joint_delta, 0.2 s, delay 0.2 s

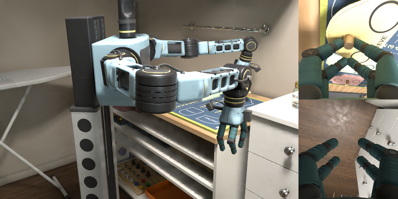R joints 94 63 -97 117 90 -86 -5, 425 -237 85, 0 1 -100, 50 86 0, 32, tips 19 -24 131, 19 24 131, -19 24 131, -19 -24 131. L joints 76 50 -66 53 67 -107 58, 527 480 91, -21 13 -97, -51 -86 0, 12, tips 19 14 130, 19 -14 131, -19 -6 128, -19 5 128. Torso joints 594. Base. Camera 318 -1083 506, -16 94 -31, 99 16 -4

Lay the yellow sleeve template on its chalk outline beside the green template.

R500500500499500500499499i500500500m500500500r500500500 L500500500500500500500488t500487495i500521490m500513493r500487493 B509490495
